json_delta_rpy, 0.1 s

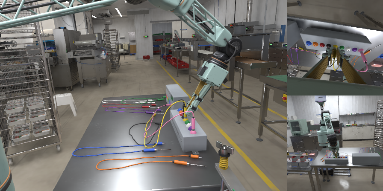R 391 -808 124, 0 51 -86, -100 -1 0, 12. Base. Camera -520 -578 473, 96 -1 -27, -3 -100 -6

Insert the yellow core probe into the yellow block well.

{"arm": {"position": {"x": -0.2, "y": -0.6, "z": 0.3}, "rotation": {"roll": -0.2, "pitch": -0.1, "yaw": 0.0}, "grip": 0.00}}
